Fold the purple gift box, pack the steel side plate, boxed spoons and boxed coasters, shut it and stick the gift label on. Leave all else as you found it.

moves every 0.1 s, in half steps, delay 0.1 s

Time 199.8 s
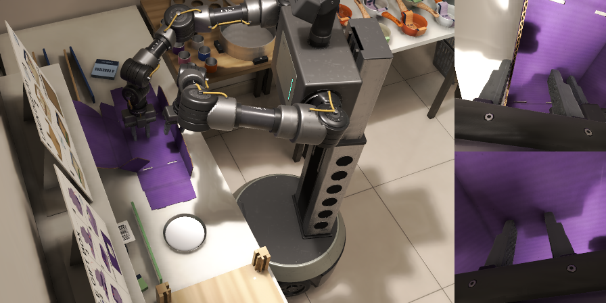C551 R449917594504599487594500534037e481829648 L477899586475597508409480463048e498804527

L431536474511498509500
L446540481506500505500
L461538485502500503500
L472534490
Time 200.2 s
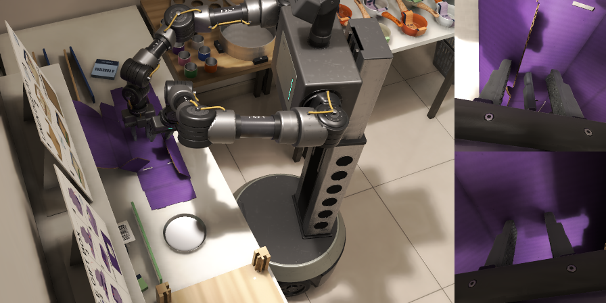C551 R449917594504599487594500534037e481829648 L465904582470594515411478461048e497811518

L477530491
L498508497
L519482504496500501500e501472512
L543468517493500500500e501458526
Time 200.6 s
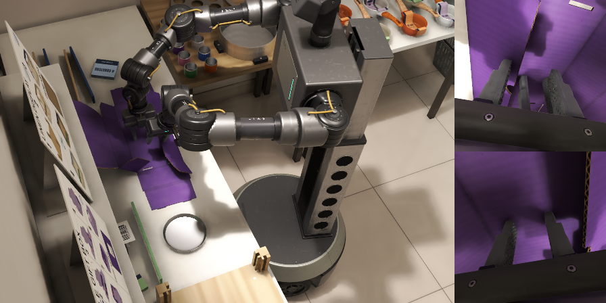C551 R449917594504599487594501534037e481830647 L464906581470594516411478461048e497813518

L557468524492500498500e500460539
L565478528491500497500
L567484524491500497491
L569488506492500496500
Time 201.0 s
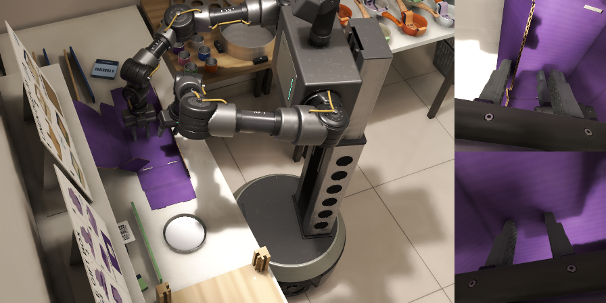C551 R449917594504599487594500534037e481829648 L475899585471595511411477462048e498805524

L567490481497500495476
L564494449498500494500
L565498424500502493475e509484443
L567502413500502490500e513484430
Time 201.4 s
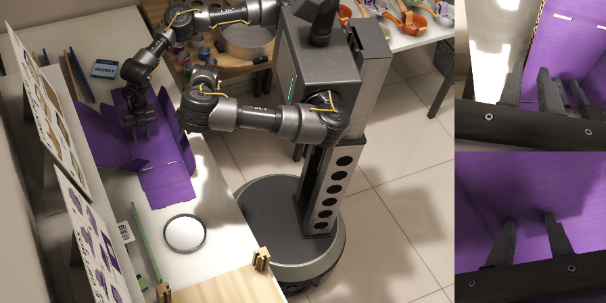C551 R449917594504599487594500534037e481829648 L489896583473596508410477462020e498802525

L561502419e513490430
L539502447500500493500
hold
L496504498
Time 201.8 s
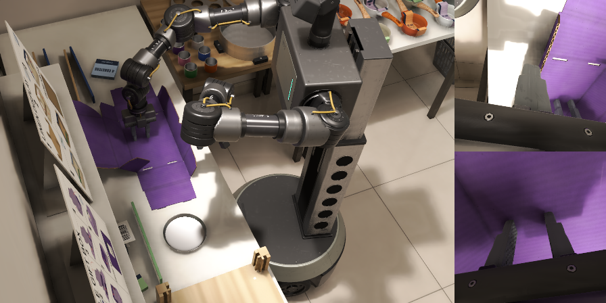C551 R449917594504599488594500534037e481829648 L502896568476597508409481463000e500800512

hold
hold
L497536492503500505500
L497566485504500509500
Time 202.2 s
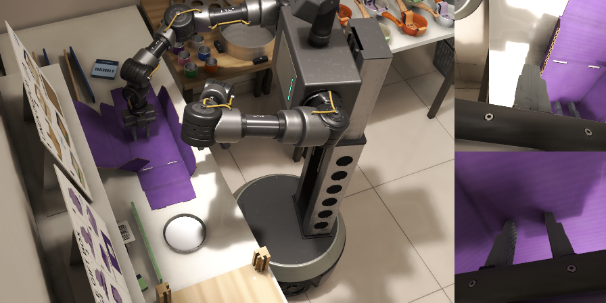C551 R449917594504599487594500534037e481829648 L502896567477597508409482463000e500800512

L491570477504500509500
L478546471503500508500
L460518467
L447496466503500501500
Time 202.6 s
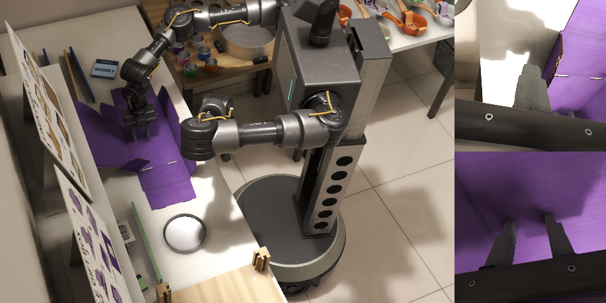C551 R449917594504599487594500534037e481829648 L501907563471595510410477463000e500811507

L436488478508500497500
L433488490511502495500e519494450
L432492510512502492500e513496469
L434494528510502490500
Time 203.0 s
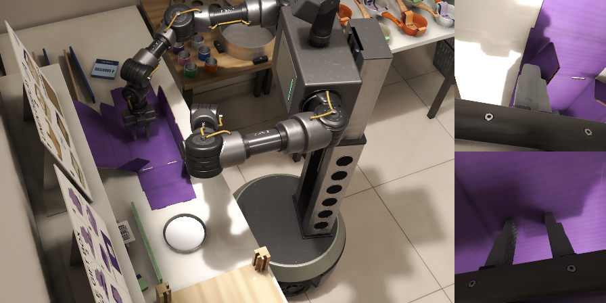C551 R449917594504599488594500534037e481829648 L491906559473595514410480462000e504812495

L443498544510502490500
L451502553508504490500
L465506558504504492500
L478510564504502492500
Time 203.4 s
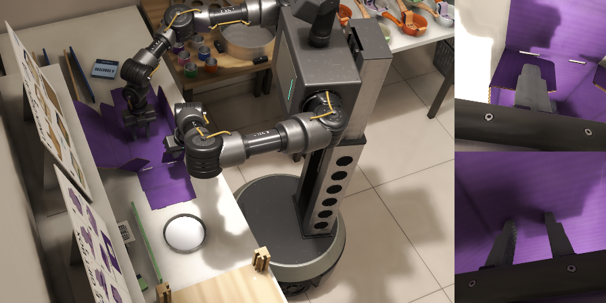C551 R449917594504599487594500534037e481830648 L480904566479596521408488463000e503813497

L491512562503500493500
L501514555502500496500
L510516546501502497500e489506541
L510514529
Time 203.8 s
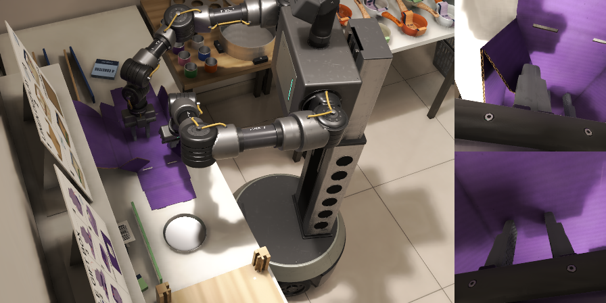C551 R449917594504599487594500534037e481830648 L478906579484596523407493464000e499815507

L497500485500500500500
L483482439499498503500
L492476411499498503500
L512476407498498504517e530468416
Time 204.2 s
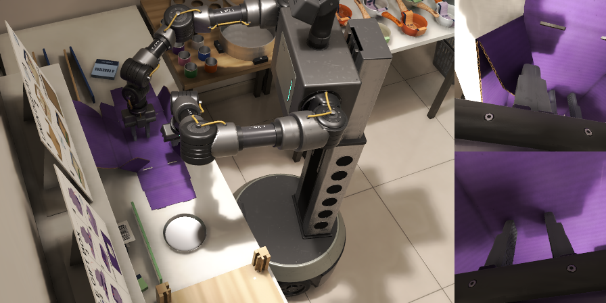C551 R449917594504599487594500534037e481830648 L479905577483596522407492464000e500814506

L521474420493500497500
L510466437486502490540
L468460454479502480540
L423454468476502475540
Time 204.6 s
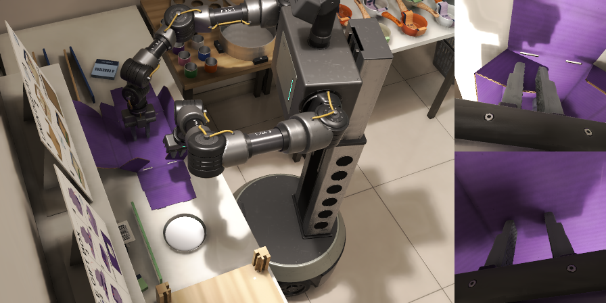C551 R449917594504599487594500534037e481830648 L483899561484597518407491464023e505807494

L399462487479502473540
L400476498484500477540
L420500504489500483540
L443518502493500490529
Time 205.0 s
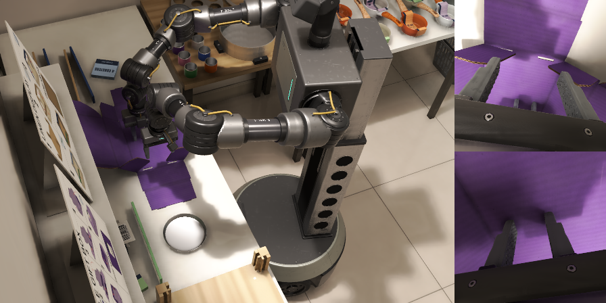C551 R449917594504599487594500534037e481829648 L467891557500600505406502466081e501800508

L468526503497500492500
L488522501500500493500
L512514507
L530508511e503494486
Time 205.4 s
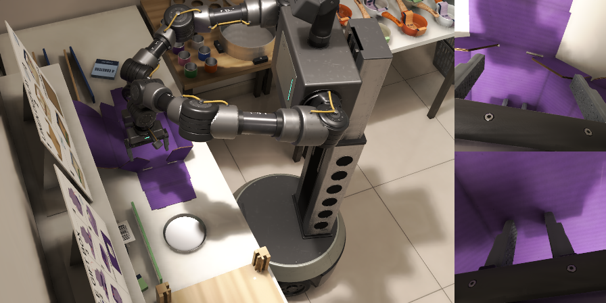C551 R449917594504599487594500534037e481829648 L460894557507600502406507466110e499803518

L537510516500500500500e504496481
L533514513499500503488e503498483
L521516510497500507500
L509518506497500509472
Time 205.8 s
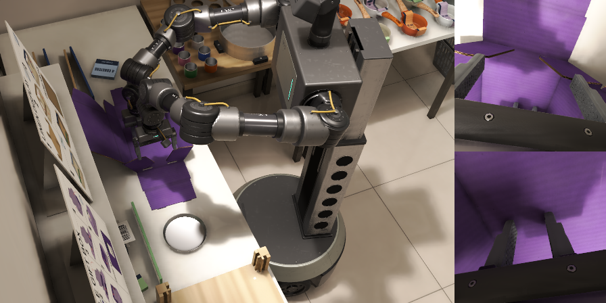C551 R449917594504599487594500534037e481829648 L467894560505600502406505466110e499802515

L501520502497500507500
L497520499499500503474
L496524501
L496524501499500498479
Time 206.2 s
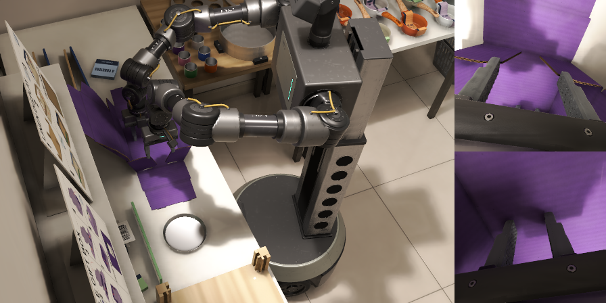C551 R449917594504599487594500534037e481829648 L469897561500600500406500466067e499803514

L496528501
L496526501502500499481
L496530501502500499500
L494526499500500500487
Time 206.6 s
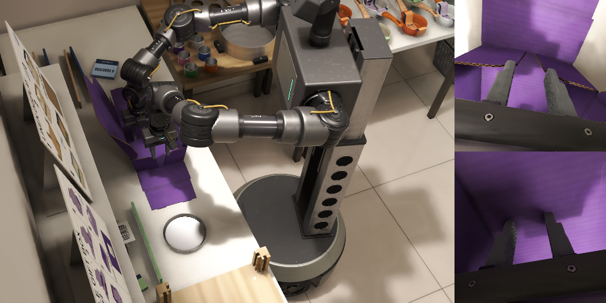C551 R449917594504599487594500534037e481829648 L469899561500600500406500466031e499805515

L494530499
L494526499
hold
hold
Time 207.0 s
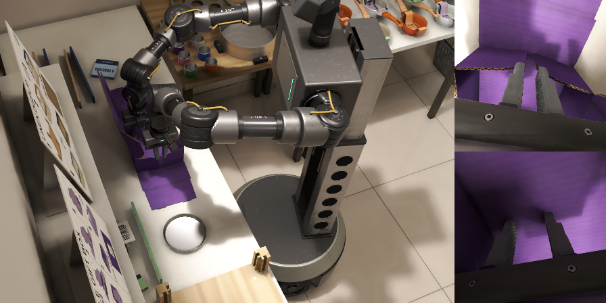C551 R449917594504599487594501534037e481830648 L469901561499600499406499465016e499806515

hold
R501512504 L496524501
R497488514496500501484 L496526501
R493466543488502503500
R484444572480502509470 L497526499
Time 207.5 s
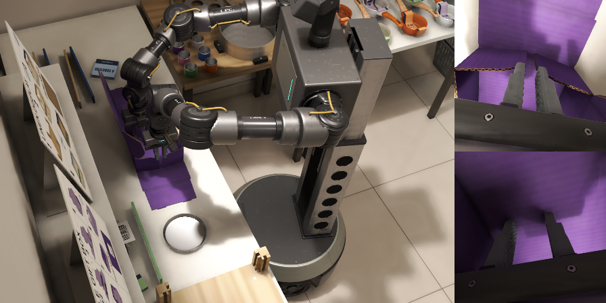C551 R450917594504599487594500534037e480829650 L469902560500600499406499465015e499806515

R477442593474502511500
R470444598470504509479
R456452595468504503500 L496526501
R442460588466502497500e528490602
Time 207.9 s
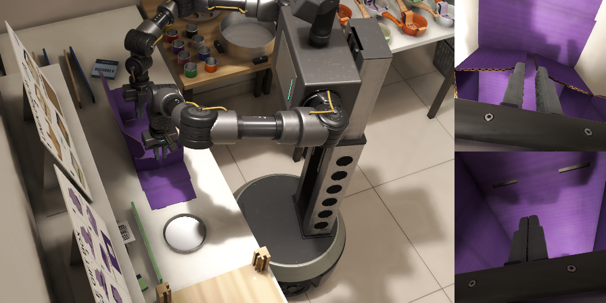C551 R446905611497596471594513530000e482826680 L469902560499600499406499465015e499806515

R425470575464500490500
R413478560465500488500
R407492530476500490500
R406502501487500492500e467486382
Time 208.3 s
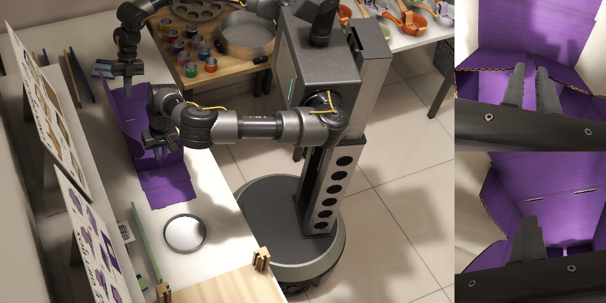C551 R433897627500586449595515526000e485825692 L469902560499600499406499465015e499806515

R419516478497498495500e468494354
R436532471502498496500e482522353
R471546476503496501500e495536419
R506546491500496510500e504528524
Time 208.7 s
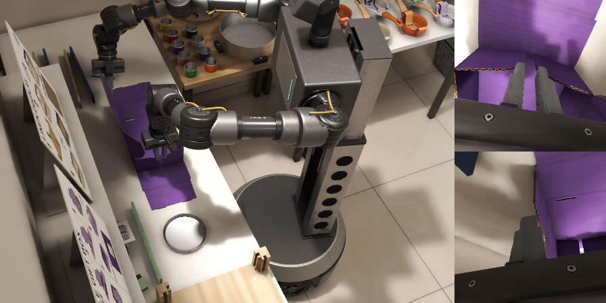C551 R418899626505583444596512526000e480825667 L469902560500600499406499465015e499806515

R529536504497494521500e515522618
R540514512500488532500e531530656
R540500512501486540500e546542655
R541498506506478552500e553552631
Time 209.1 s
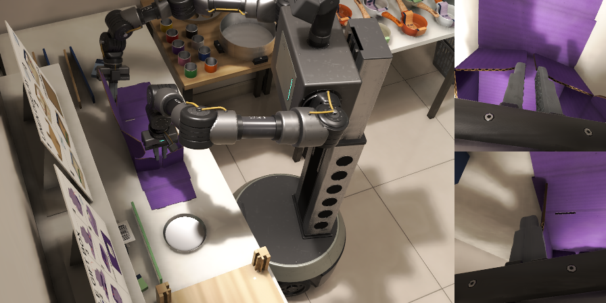C551 R423905625497582443592525531000e483831682 L469902561500600499406499465015e499806515

R547502494515466567500e561550614
R551504482523454579500e548532584
R552506469531446581500 L497526499502500499500
R544510455540442572500
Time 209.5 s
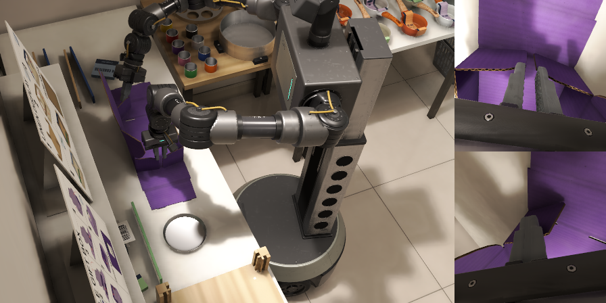C551 R432904625471580448563557553000e493839705 L469902561500600499406499466015e498806515

R537512441548438567500
R521512432552440559500
R506510428554442550500
R493508432546452539500 L496526501
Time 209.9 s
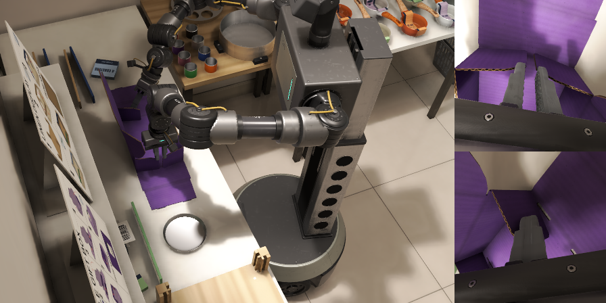C551 R440905615453577457506551586000e492840703 L469902561500600499406500466015e498806515

R480506443531466525500
R486506476518478509500
R502502528509486499500
R508500572507488488500
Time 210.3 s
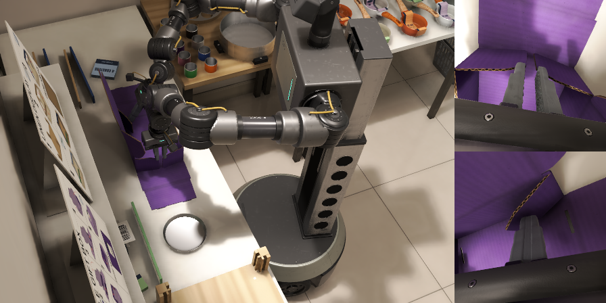C551 R439906604448577463474527593000e486838690 L469902561500600499406500465015e498806515

R493496589510484479500
R480492574510484476500
R484496540
hold
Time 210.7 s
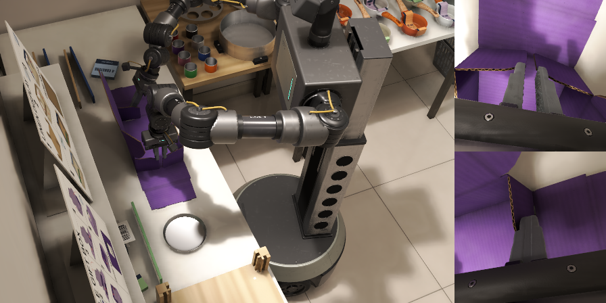C551 R439904619461584463467524591000e489832700 L469902561500600499406499465015e499806515

hold
hold
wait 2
R492506498
R489508498
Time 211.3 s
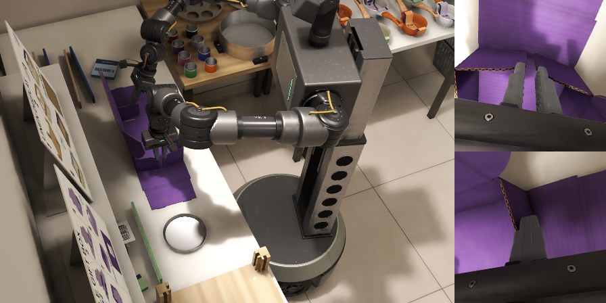C551 R439904621463585464467524591000e489831700 L469902561500600499406499465015e498806515

hold
hold
hold
R523486533512494482500e497464502
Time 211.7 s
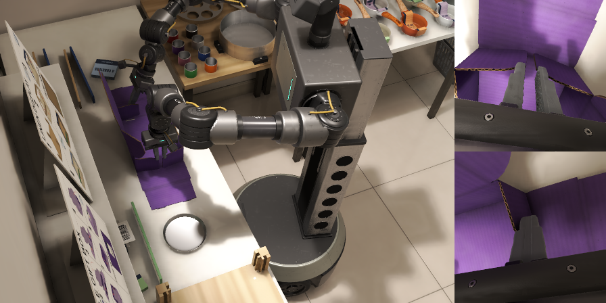C551 R438905620463585464467524591000e489831700 L469902561500600499406499465015e498806515

R551468564520490465500e497432509
R572456574520490462500e506434523
R587468567516492467500e515456533 Le497514499
R597480557512494475500
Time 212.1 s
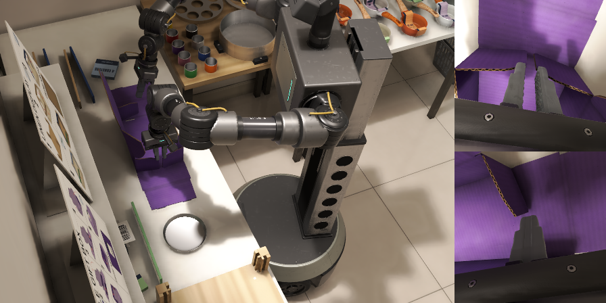C551 R447899630479593471466521592000e489822702 L469902561500600499406500465015e499807515

R600498548508496480500
R589522531505498487500
R563546515
R522554504
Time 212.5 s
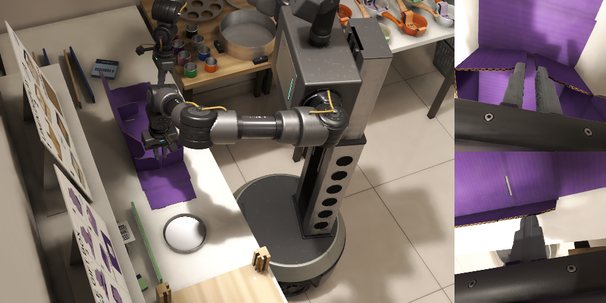C551 R467897639492597476466520592000e494820711 L469902561500600499406499465015e498806515

R482544495
R450524488498500497500
R437510482
R436502471496500498500
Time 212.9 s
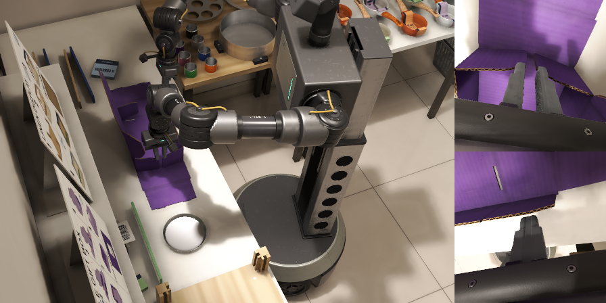C551 R467906639494597476466521592000e494825709 L469902561500600499406499465015e498806515

R446504457493500497500
R460506442491500497500
R475508435493500497500
R491506431e478500450
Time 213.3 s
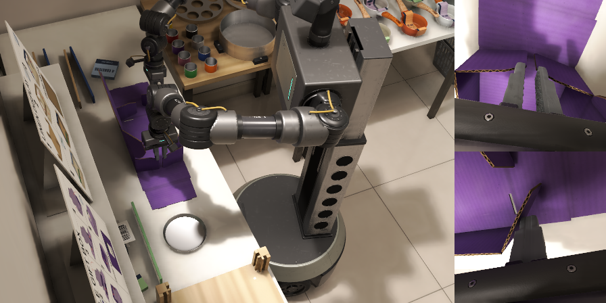C551 R457906631496596472467525591000e489826701 L469902561500600499406500465015e498806515

R510506433497500499500
R527504440
R539504451
R542504466500500500500
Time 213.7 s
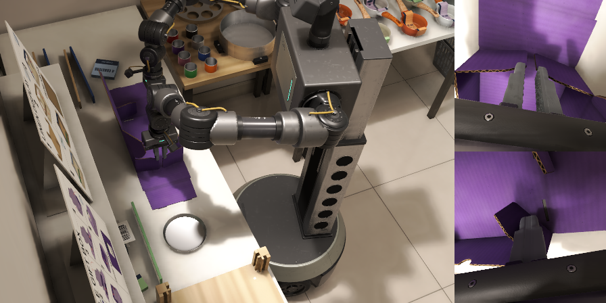C551 R458906619497595470467527590000e486827693 L469902561500600499406500465015e499807515

R534506482
R495506503
R455504526
R441504552502500496500
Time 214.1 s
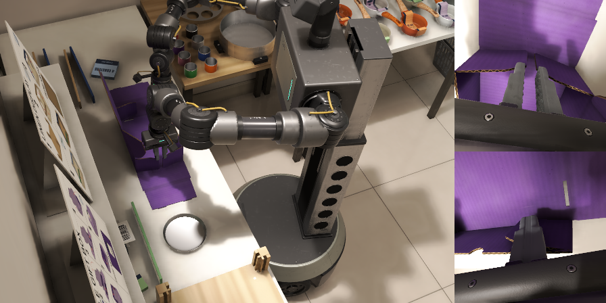C551 R465906614496595470466527590000e485828691 L469902561500600499406500465015e499807515

R450504568503498493500
R461504578504498492500
R460506583508498494500
R448508587513498501500
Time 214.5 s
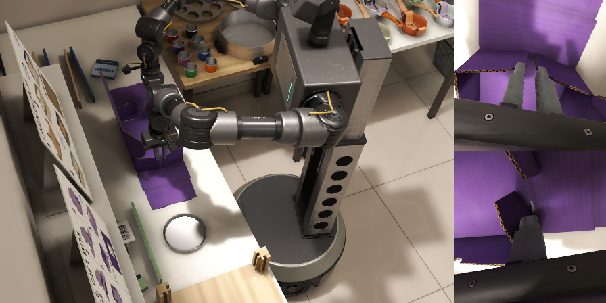C551 R455906627500596471467527590000e487826696 L469902561500600499406500465015e499807515

R432512585517500508500
R422514587518500512500
R421516586518502512500
R419514587519502514500e496488491
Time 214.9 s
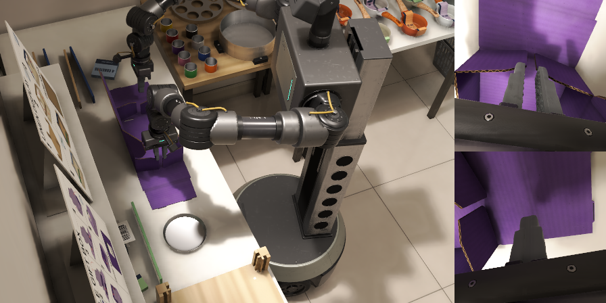C551 R444908644497598481465517592000e487823698 L469902561500600499406500465015e499807515

R424514581518500512500e491488484
R447510553513500508500
hold
hold
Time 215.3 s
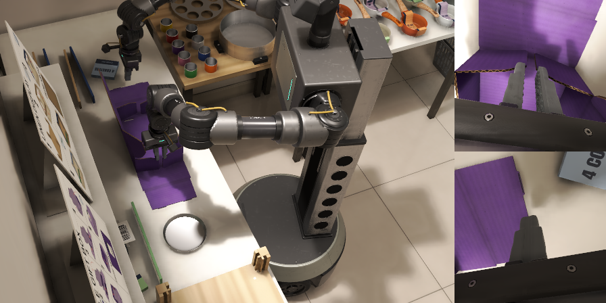C551 R430910660489599491465504594000e486822696 L469902561500600499406500465015e498807515

hold
hold
R487528499504498502500
R483550500505498504500
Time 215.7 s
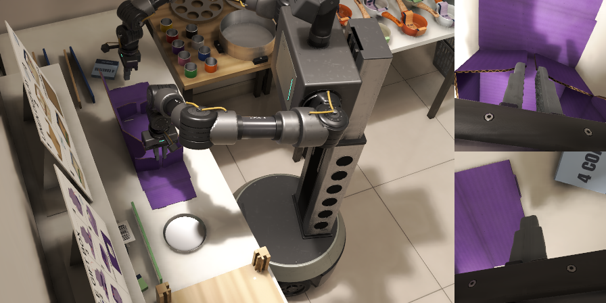C551 R430910660488599492465503594000e486822695 L469902561500600499406500465015e498807515

R487550499 L496526501
R492530498503500501500
R497514495
R500508490
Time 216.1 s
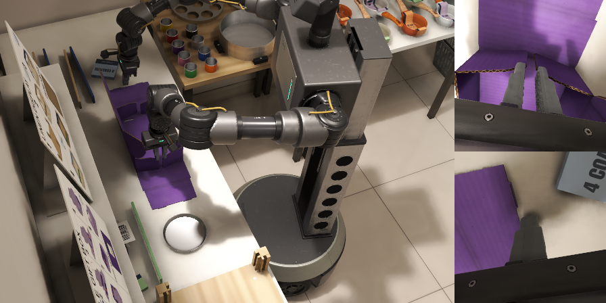C551 R428917660487599495464500593000e485826692 L469902561500600499406500465015e498807515

R500506490
R499504491
R500496490
R499484488
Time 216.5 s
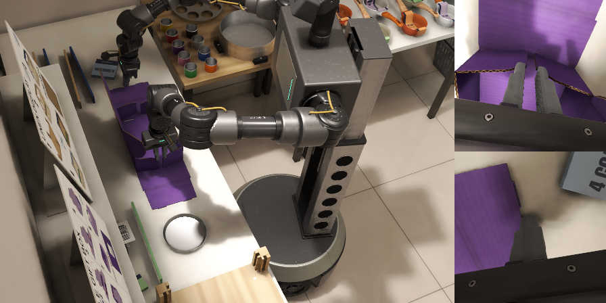C551 R429918659486599496465499593000e485826692 L469902561500600499406500465015e498807515

R501464484
R505450475
R508444463
R514446449
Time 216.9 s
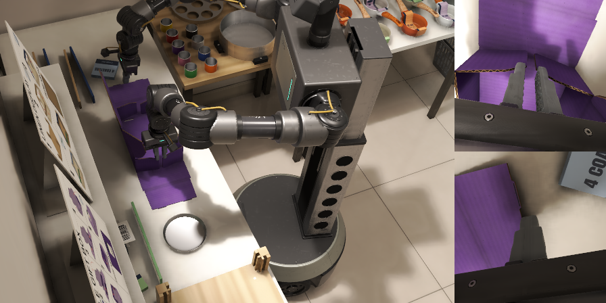C551 R429911658486599496465498594000e485822693 L469902561500600499406500465015e498807515

R518454437
R520468433
R513488452
hold
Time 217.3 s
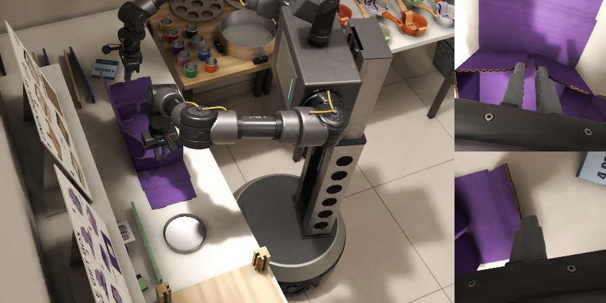C551 R433900648486599496464499593000e484816690 L469902561500600499406499465015e498807515

L496526498
hold
R495504496
R495510493
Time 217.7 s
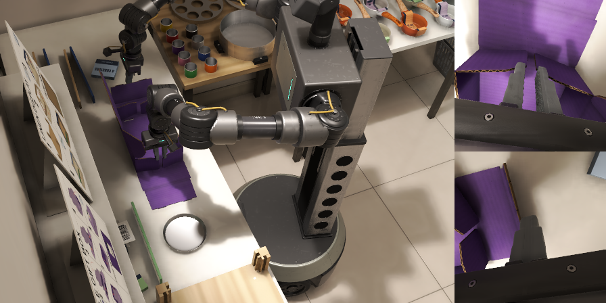C551 R434900646487599495464499593000e484816689 L469902561500600499406499465015e499807515

R498534489501500494500
R501564484504500488500
R501582484505500487500
R500580486505500489500
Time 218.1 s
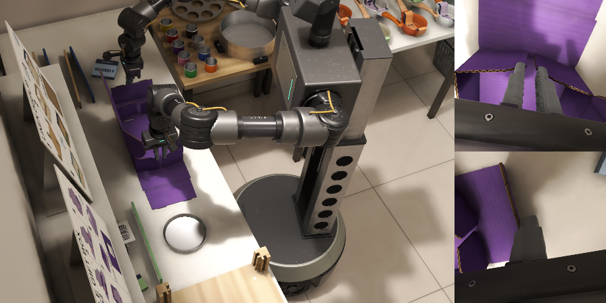C551 R434905644490599496464500593000e483819686 L469902561500600499406499465015e498807515

R498582489
R493552493501500497500
R499520491
R504506485
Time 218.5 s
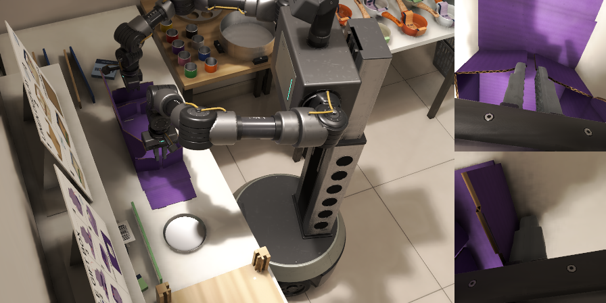C551 R435917642495600498464500593000e482827679 L469902560500600499406500465015e499807515

R503496486497500499500
R500486490491500497500
R502474489482500498500
R503466486471500500500
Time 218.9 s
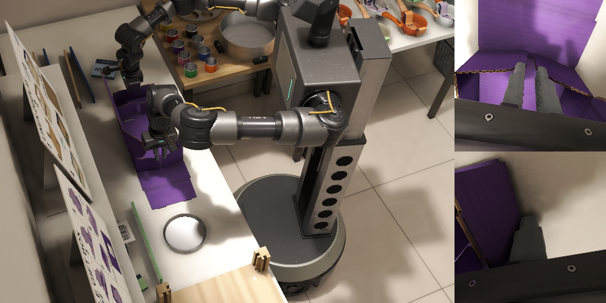C551 R435916641495600496465502593000e482826680 L469902560500600499406500465015e498807515

R505458479464500500500
R507454471461502500510
R510458464461502500500
R511466459461502500522
